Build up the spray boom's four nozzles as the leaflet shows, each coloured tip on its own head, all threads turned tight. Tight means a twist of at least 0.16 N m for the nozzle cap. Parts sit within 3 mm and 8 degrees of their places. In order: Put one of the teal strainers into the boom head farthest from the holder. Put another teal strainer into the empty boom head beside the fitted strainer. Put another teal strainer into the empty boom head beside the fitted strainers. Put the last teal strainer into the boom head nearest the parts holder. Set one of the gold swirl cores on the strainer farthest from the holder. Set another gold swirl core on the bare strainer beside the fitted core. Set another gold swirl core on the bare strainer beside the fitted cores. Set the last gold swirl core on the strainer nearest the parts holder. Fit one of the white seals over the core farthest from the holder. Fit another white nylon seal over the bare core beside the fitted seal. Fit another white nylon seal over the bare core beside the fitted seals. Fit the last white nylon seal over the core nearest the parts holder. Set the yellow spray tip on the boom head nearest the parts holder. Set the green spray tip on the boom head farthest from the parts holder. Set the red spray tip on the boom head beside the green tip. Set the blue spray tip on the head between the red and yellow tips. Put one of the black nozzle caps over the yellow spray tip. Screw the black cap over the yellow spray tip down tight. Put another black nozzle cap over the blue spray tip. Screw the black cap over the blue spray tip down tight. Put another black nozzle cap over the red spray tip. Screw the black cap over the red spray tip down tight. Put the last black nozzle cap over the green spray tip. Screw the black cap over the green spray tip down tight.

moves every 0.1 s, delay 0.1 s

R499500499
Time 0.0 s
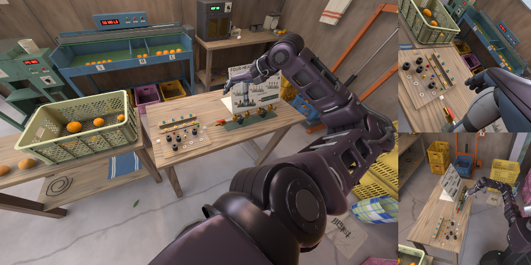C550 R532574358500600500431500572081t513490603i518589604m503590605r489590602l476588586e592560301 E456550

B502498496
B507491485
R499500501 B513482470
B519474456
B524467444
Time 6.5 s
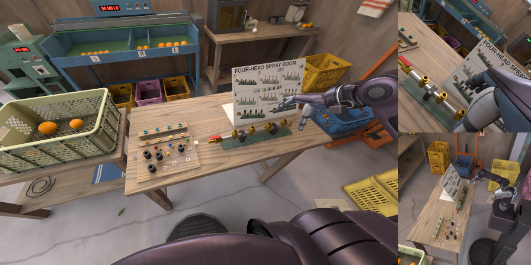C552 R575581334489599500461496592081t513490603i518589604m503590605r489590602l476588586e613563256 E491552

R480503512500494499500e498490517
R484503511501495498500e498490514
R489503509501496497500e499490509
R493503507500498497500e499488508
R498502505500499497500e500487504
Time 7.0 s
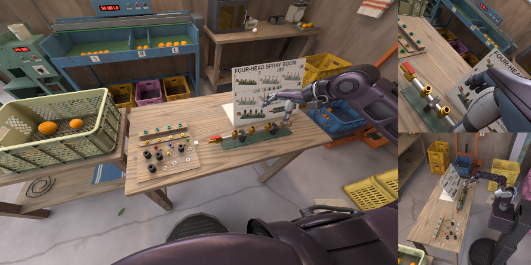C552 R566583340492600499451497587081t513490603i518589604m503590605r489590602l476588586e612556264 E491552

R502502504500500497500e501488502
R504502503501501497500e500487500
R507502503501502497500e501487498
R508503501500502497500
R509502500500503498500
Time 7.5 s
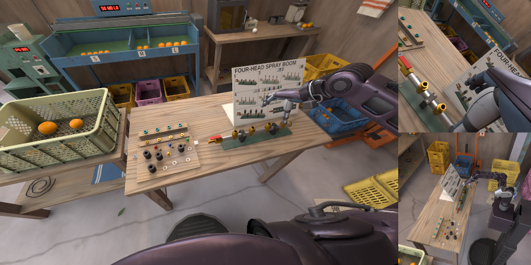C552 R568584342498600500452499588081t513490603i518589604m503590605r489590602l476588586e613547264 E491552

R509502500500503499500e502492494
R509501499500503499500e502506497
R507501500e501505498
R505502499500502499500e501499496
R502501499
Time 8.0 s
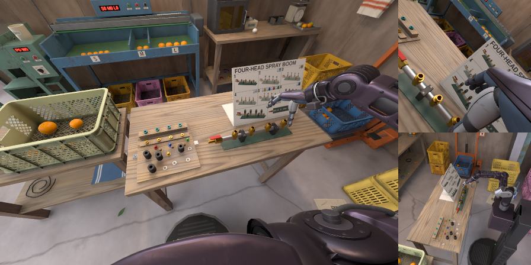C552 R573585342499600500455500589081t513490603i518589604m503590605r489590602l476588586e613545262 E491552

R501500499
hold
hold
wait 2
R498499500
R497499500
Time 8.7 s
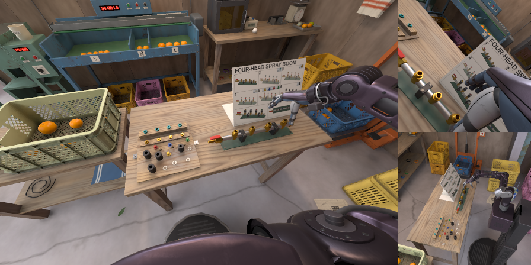C552 R574586342500600500457500590081t513490603i518589604m503590605r489590602l476588586e613545261 E491552

hold
hold
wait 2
Ri501500500r500493501l500499501
Rm501500500r500468497l501483506
Ri502500500m502500500r501447475l505456499
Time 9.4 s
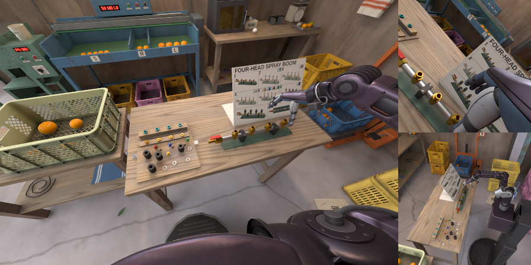C552 R574585342500600500457500590081t513490603i518589604m503590605r489585603l476587586e613545261 E491552

Rr502456458l506448476
Rr501478462l504466460
hold
Rl500501485
Rl500500496
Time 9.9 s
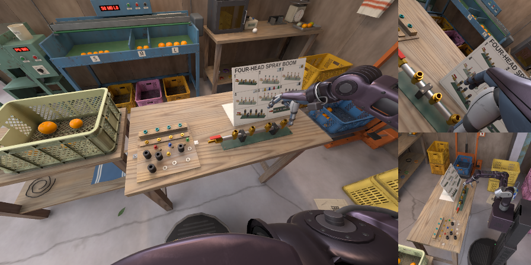C552 R574585342500600500457500590081t513489603i520589604m505590605r491533560l482533553e613545261 E491552

R495501500t500511501i500486501m500488500r500501496l500500498
R488503502500499500500t500512501
R477507506500497500500t500514501i500488500m500488500
R465512510500495500500t500512500i500489500m500488500
R456515513500493500500t500512500i500488500m500488500e487540533
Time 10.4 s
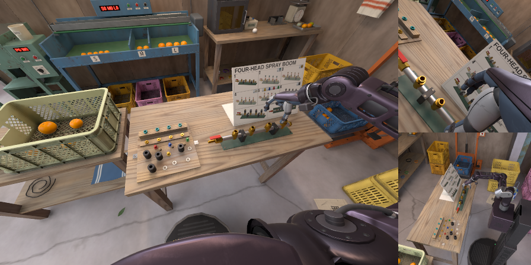C552 R567588344500600500454500589059t513503605i520574605m505576605r491534556l482533550e612550265 E491552

R450517514500492500500t500512500i500488500m500488500
R446518514500492500500t500510500i500495500
R445519514500493500500t500503500i500496500m500495500e473530537
R446518514500493500500t500503500m500496500e473518535
R446518514501492500500t500503499i500496499m500497499e471513534
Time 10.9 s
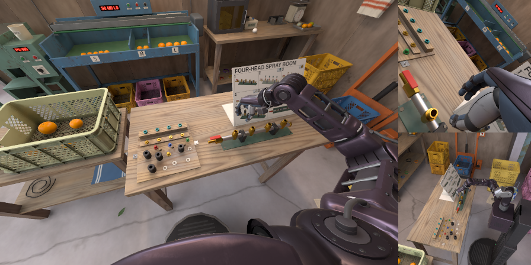C552 R538598351500600499441501581031t513517605i520560606m505561605r491534556l482533550e598571288 E491552

R447518514501492500500t501513497i499493498m500494498r500500498l501500498e468514532
R447518514501492500500t500501500i500501500m500499500r501500500l501500500e463518530
R447518514500492500500i500503501m500501501e461518527
R446519514500492500500r500500501l500500501
R447518514501493500500
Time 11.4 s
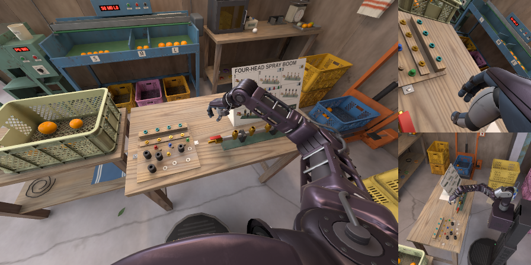C552 R513607358500600499431501572026t513520604i520559605m505559605r492534555l482533550e583578301 E491552

R446518514501493500500
R447518514501492501500
R447518514501492501500
R450519512501493500500
R455518511500494500500
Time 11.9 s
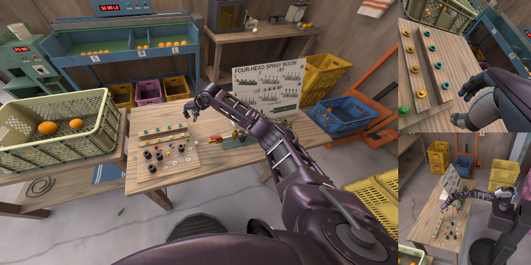C552 R486617366500600500422500562028t513519605i520560606m505559605r492534556l482533550e559584311 E491552

R466517509500495500500
R479515505501496501500
R490509502501498501500
R497504500
hold
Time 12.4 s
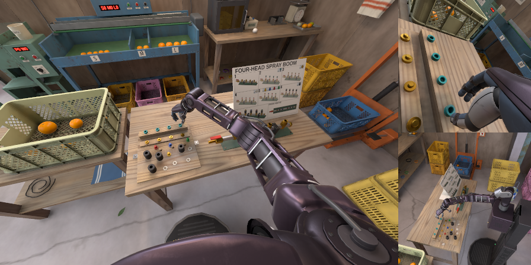C552 R473624369500600500417500556028t513519605i520560606m505559605r492534556l482533550e543585314 E491552

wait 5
R500499498
hold
hold
hold
R498503499
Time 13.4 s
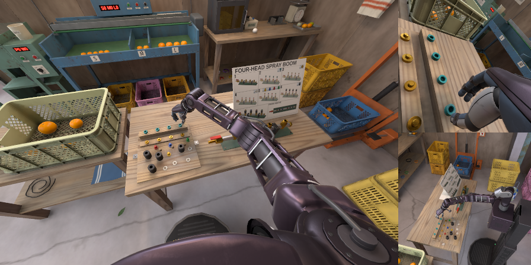C552 R473625369500600500417500556028t513519605i520560606m505559605r492534556l482533550e543585314 E491552

R498507499
R498511498
R499512498
R499511499
R499509499
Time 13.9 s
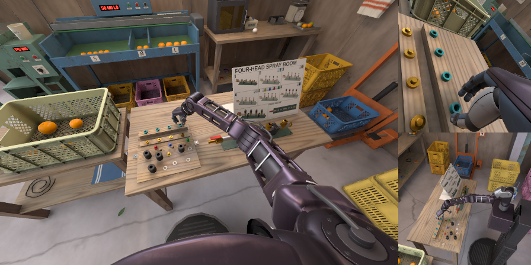C552 R473630369500600500417500556028t513519605i520560606m505559605r492534556l482533550e542587312 E491552

R499506499
R499503499t500506500i500494500m500495500
hold
Ri500494500m500495500
R499503499500499500500t500507500i500494500m500495500
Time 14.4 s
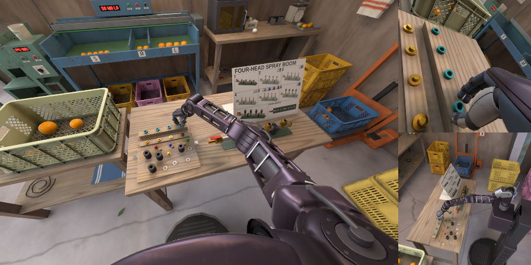C552 R473631369500600500417500556022t512521605i520555606m505555605r492534556l482533550e541588313 E491552

Ri500494500m500495500
Rt500507500i500494500m500494500
Ri500493499m500494499
Rt501506498i500497499m500498499
Rt501512496i499496498m500497498r500500499l500500499
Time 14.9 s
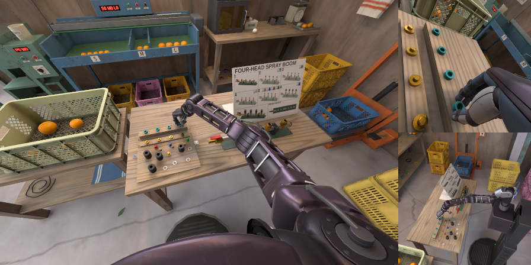C552 R473631369500600500417500556013t512523606i520548606m505549606r492534556l482533550e541588313 E491552

R500503500t502518494i498494497m500495497r500500497l500500498
R500498500t502520494i498493497m500494497l501500498
R499491500l501500498
R499480500t502517495i499491497m499493497r500500498l501501498
R501472499r500500498
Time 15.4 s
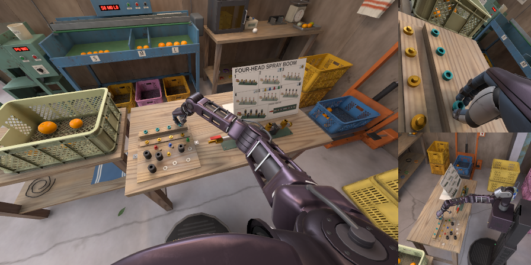C552 R473627369500600500417500556011t512526605i520549606m505550605r492534553l483533547e542586313 E491552

R508469498500501500500
R518472498500503500500r500500498l500500498
R534479499500504499500e532491499
R548486499500504499500
R555490498500504500500r500500498l500500498
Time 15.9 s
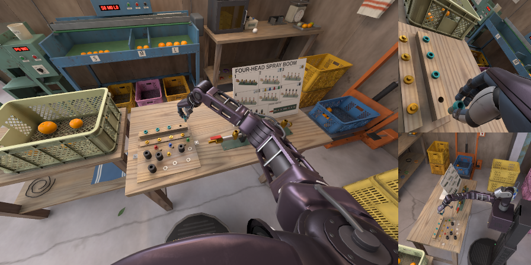C552 R487615369500600500420500560011t512526605i521549606m505550605r492534550l482534545e555582313 E491552

R555493497500505500500
R555494498500505500500
R555494498500505500500
R556494498500504500500r500501499l500501499
R555494498499504500500
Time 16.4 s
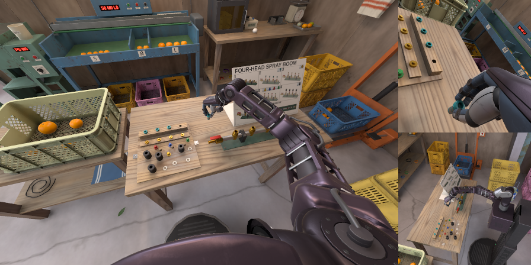C552 R513612369500600500425499566011t512526605i521549606m505550605r492534548l482534543e573581306 E491552

R555494498499505499500
R555493498500505499500
R555494498500504500500r499501499l500501500
R555494498500504500500
R555494499500505500500e523486481
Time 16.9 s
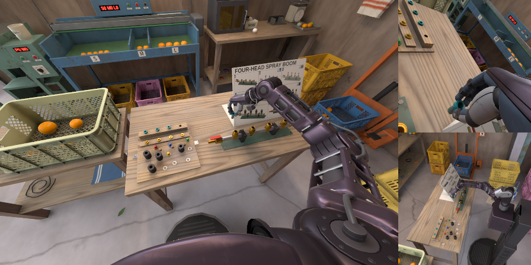C552 R542609368499600500430500572011t512526605i521549606m505550605r491535547l482535543e589576296 E491552

R555495499500505500500e520486483
R556496498500505499500
R556496498500505499500
R556497498500505499500
R555497498500505500500
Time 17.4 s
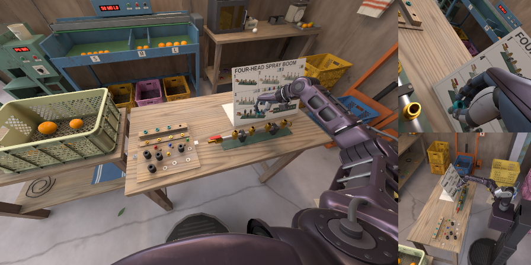C552 R575607368500600500438500578011t512526605i521549606m505550605r491536547l481536543e600569286 E491552

R555497499500505500500
R554497499500504499500i497490496m500492496r500501500
R550499498500504499500
R542502498500504499500
R529506499500503499500
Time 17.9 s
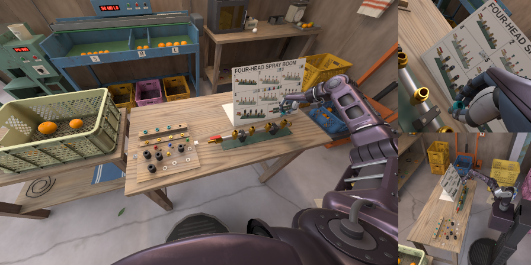C552 R600607368500600500443500582011t512526605i520549605m505550605r491536547l481536543e601567285 E491552

R515507499
R505505499500501500500
hold
hold
R499499499500500499500
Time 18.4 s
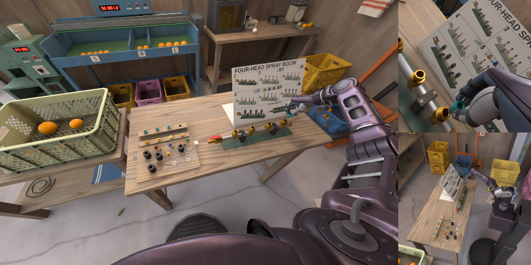C552 R607609367500600500445500584011t512525605i520549605m505550605r491536547l481536543e600567287 E491552

hold
hold
R498502499
R498504498
R498507498
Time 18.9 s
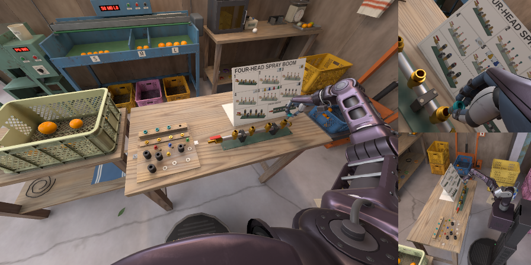C552 R607610367500600500445500584011t512525605i520549605m505550605r491536547l481536543e600567287 E491552

R499509498
R499511499
R499510499
R499510499
R499510499
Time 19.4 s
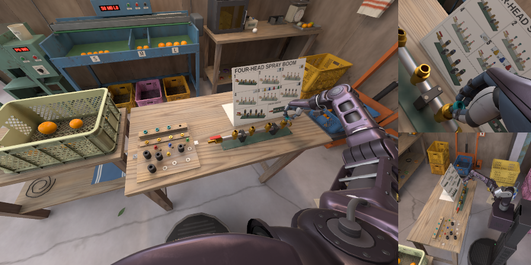C552 R607616367500600500445500584011t512525605i520549605m505550605r491536547l481536543e600570286 E491552

R499508500
R499504500
R499501499
R499500499500500500500
hold
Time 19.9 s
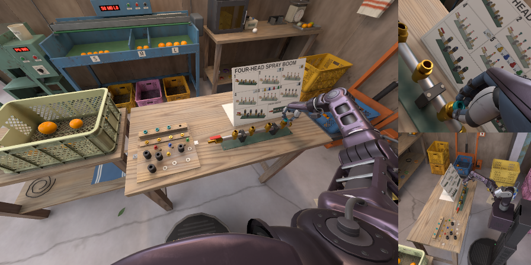C552 R607618367500600500445500584011t512525605i520549605m505549605r491536547l481536543e599571287 E491552

Rm500493497
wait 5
Rt501509498i499495499m500497499
R498500499500499500500t500501500i500499500m500499500
Rt500498500i500502500m500502500
R499499500500499500500t500496500i500504500m500504500
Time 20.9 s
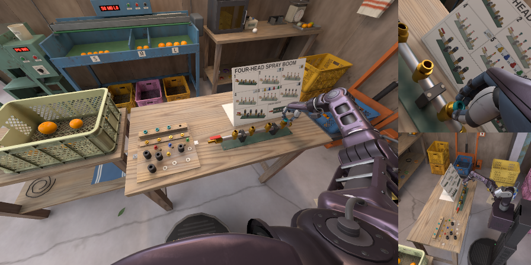C552 R606618367500600500445500583013t512524605i520549606m506550605r491536547l481536543e599571287 E491552

R499492500t501492499i500511499m500510499r500500501l500500501
R497485499t501494499m500509500r500498505l500498504
R487481498500499500500t500498499m500505500r500499503l500499503
R474482498500497500500t500501500i500502500r500499505l501498504e507493493
R460488499500496500500r500499504l500500502e506495492
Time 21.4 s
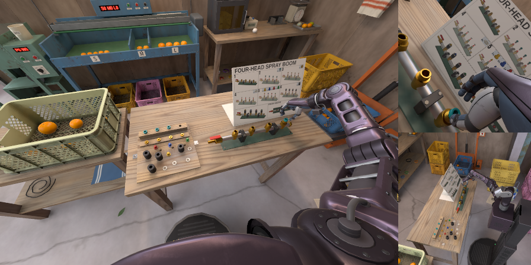C552 R601612367500600500443500582030t512518604i520560605m506560605r491535551l481534546e601568285 E491552

R449495499500496500500
R443500499500496500500r500499502l500500501
R442502499500495501500
R442503499500495501500r500500501l501500501
R442503499500495500500l501500501
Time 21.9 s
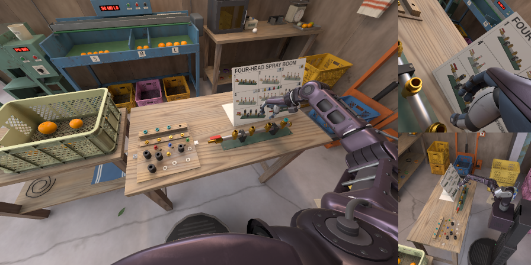C552 R576611367500600500437500578029t513519605i520560605m506560605r491533555l481533548e601569284 E491552

R442503499500495500500
R442503499500496501500
R442502499500496501500l500499501
R442502499500495500500
R443503499500495500500
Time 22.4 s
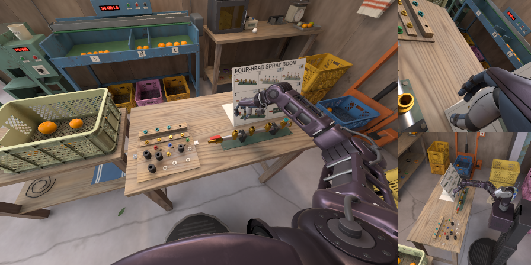C552 R546613366500600500431500572029t513519605i520560605m506560605r491534555l482533549e594575291 E491552

R443503499501495500500
R443504499501496500500e474508520
R443504498500496500500
R443505498500495500500
R443505499500495501500
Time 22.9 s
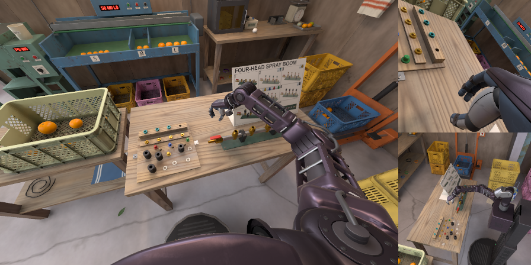C552 R517615366501600500425501566029t513519605i520560605m506560605r491534555l482533550e580580302 E491552

R442505499500495501500
R443504499500496500500
R443505498501496500500
R443504498501496500500
R444505498500495500500
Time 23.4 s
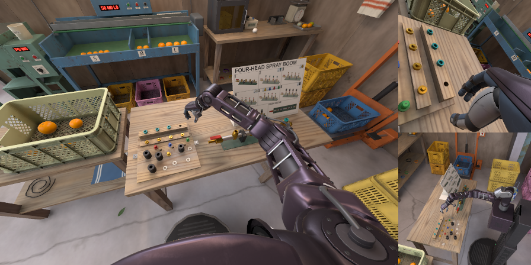C552 R484618365500600500419500559029t513519605i520560605m506560605r491534555l482533550e555584312 E491552

R444505499500495500500
R448507498501496500500
R456507498501497500500
R470508499501498500500
R483508499501498501500
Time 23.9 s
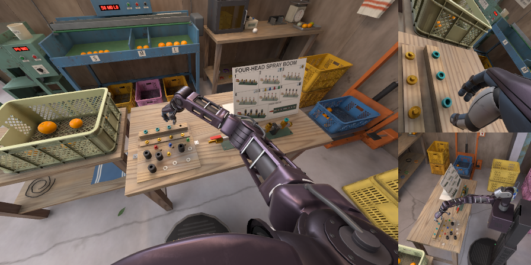C552 R461622365501600500416501554029t513519605i520560605m506560605r491534555l482533550e536584314 E491552

R493506499
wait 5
R500499499
hold
hold
R500499499
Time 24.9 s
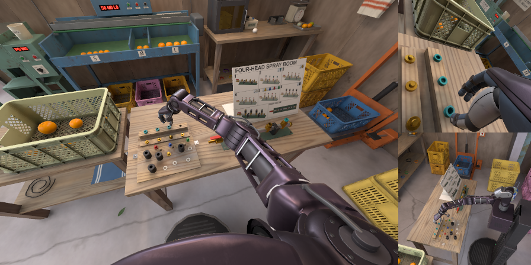C552 R458624365500600500415500553029t513519605i520560605m506560605r491534555l482533550e532584314 E491552

hold
R500500498
R500503498
R500507498
R500510499
R500512499
R500511498
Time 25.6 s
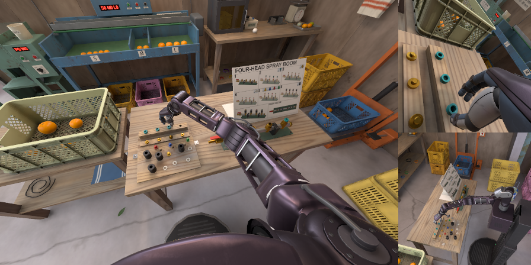C552 R459626365500600500415500553029t513519605i520560605m506560605r491534555l482533550e532586313 E491552

R500509498
R499506499
R499503499t500506500i500496500m500495500
hold
Rt500505500i500496500m500495500
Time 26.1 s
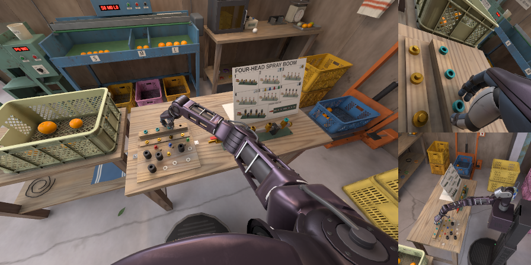C552 R459631365500600500415500553024t513521605i520558605m506557605r491534555l482533550e532587312 E491552

Rt500505500i500496500m500495500
Rt500505500i500496500m500495500
Rt500505500i500496500m500495500
Rt500500499i500496501m499500500
Rt500500499i500497500
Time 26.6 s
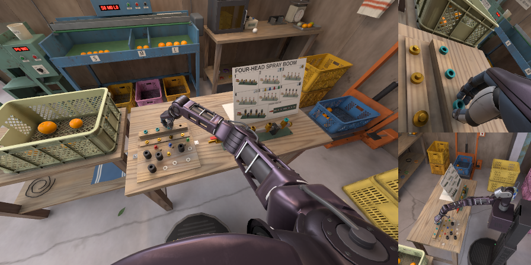C552 R459631365500600500415500553014t513526605i520553605m506552606r491534555l482533550e531587312 E491552

Rt500508498i499499499m500496498
Rt501515496i499497498m500493497r500500498l501500498
R499494499t501512497m500495498
R499487499t501512497i499495499m500494498r500500497
R499478499500499500500t501511497l501500498
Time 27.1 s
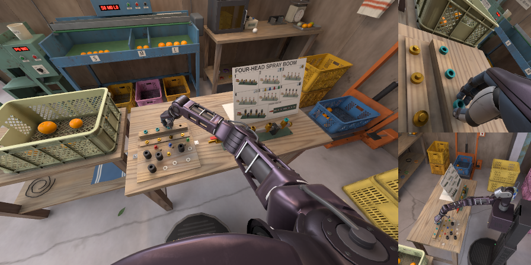C552 R459630365500600500415500553012t513528604i520553605m505552605r491534554l482533548e532587312 E491552

R502472499r500500498e506486507
R512471499i499495498r500500498l500500498e515487507
R524474498e525491505
R539481497t501512496m499493497r500500498l500500498
R550487497
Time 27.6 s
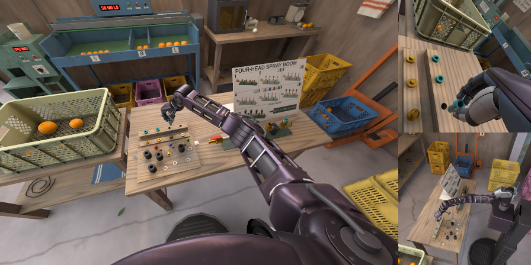C552 R464618365500600500415500552012t513528605i520553605m506552606r492533551l482533546e538582315 E491552

R556492497t501513496i499494498m499492497r500500498l500501498
R557493497t501514496i499493498r500501498
R557493497t501515495m500492497
R557494497l500501499
R557494497r500501499
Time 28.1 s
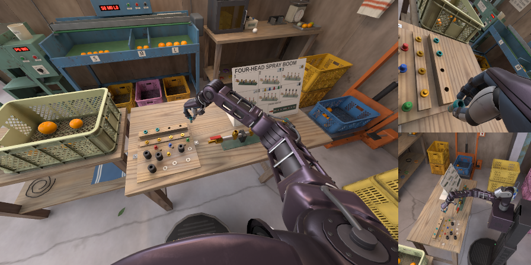C552 R492613364499600501415499552011t513528605i520553605m505551605r492534548l482534543e562582311 E491552

R556494497
R556493497t500512496r500501499l500501500
R556493497499501499500t500511496i499494498m500493497r500501499
R556494497t500510497i499495498m500494497
R556495498
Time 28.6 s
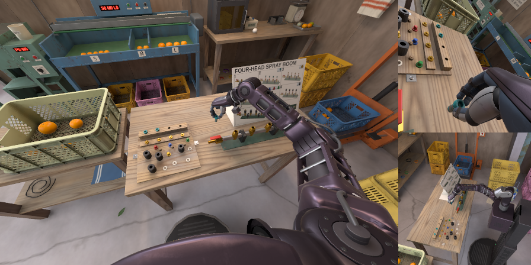C552 R522609363500600500415500552012t513528605i520552605m505551605r492535547l482535543e583579301 E491552

R556496498500500500500e528486479
R557497497
R557497497
R557498497
R557497498
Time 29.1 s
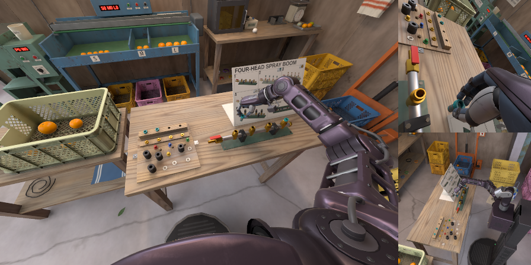C552 R556607362500600500415500553012t513527605i520552605m505551605r492536547l482535543e598571289 E491552

R555498497
R551500497e508489493
R544503498e505489497
R530505499
R516508499
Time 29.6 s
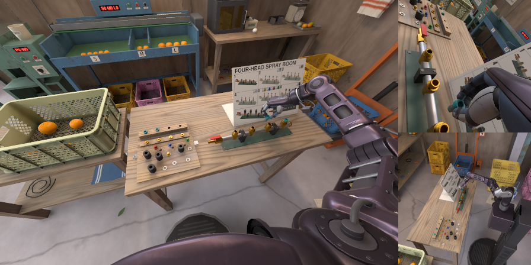C552 R582608361499600500415500553012t513527605i520552605m505551605r492536547l482535543e601567286 E491552

R506506499
hold
hold
hold
hold
hold
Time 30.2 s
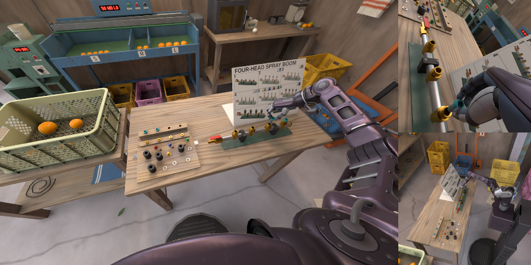C552 R585610361500600500415500553012t513527605i520552605m505551605r492536547l482535543e601567286 E491552

R498499500t499511496i500496499
hold
hold
R499499499
hold
hold
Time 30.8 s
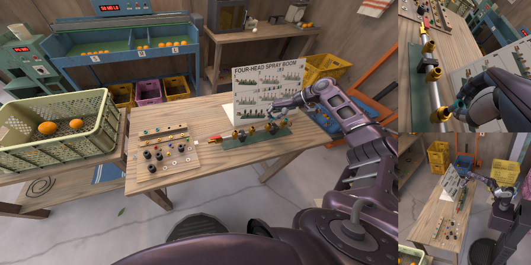C552 R585610361500600500415500553012t512528604i520552605m505552605r492536547l482535543e601567286 E491552

R501501498501500500500
R502503497502500500500t501512497m500493497
R501505498
R500507499
R499509499i499495499
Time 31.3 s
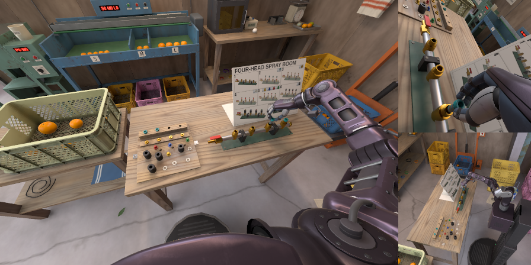C552 R585612361500600501415499553012t512528605i520552605m505551605r492536547l482535543e602568285 E491552

R499511499t501513496m500492497
R499511499
R499510499i499494498
R499507499
R499505499
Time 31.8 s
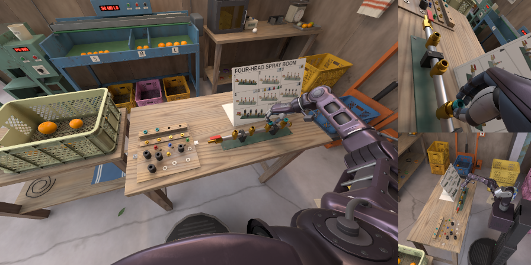C552 R585617361500600501415499553012t512528605i520552605m506552605r492536547l482535543e601570285 E491552

hold
hold
Rt502514496
hold
Rt502510497i499496499m499494498
Rt500504499i500499500m500498499
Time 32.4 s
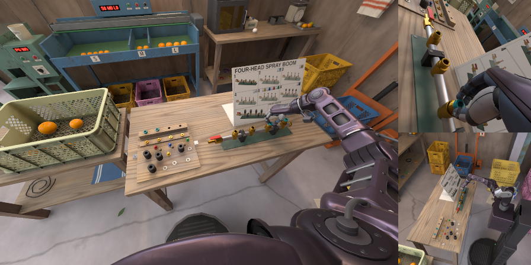C552 R586618361500600501415499553011t513527605i520552605m506551605r492536547l482535543e601570285 E491552

Rt499499500i500501500m500501500
R499500499500499500500t499497500i500503500m501503500
R499499499t499495500i500505500m500505500
R499493499t500492500i500508500m500508500r500500503l501498502
R497485499t500494500i500504500r500499503l500499502
